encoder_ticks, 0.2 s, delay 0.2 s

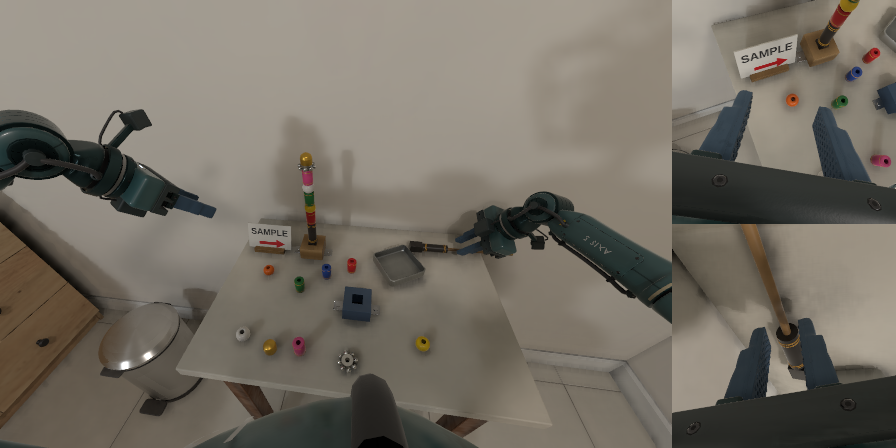R joints 60 43 -61 66 -92 62 98, 618 -264 39, 32 43 -85, -94 1 -35, 25. L joints 86 87 -76 123 -88 58 5, 453 304 241, 55 -35 -75, -53 -85 0, 52. Torso joints 313. Base. Camera 113 10 510, 76 9 -65, 12 -99 0
2730,2536,1350,2796,1001,2753,3164,25,3028,3033,1184,3444,1048,2706,2109,52,313,0,0,2048

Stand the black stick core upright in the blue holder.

2834,2411,1322,2592,1037,2938,3162,42,3028,3033,1184,3444,1048,2706,2109,52,313,0,0,2048
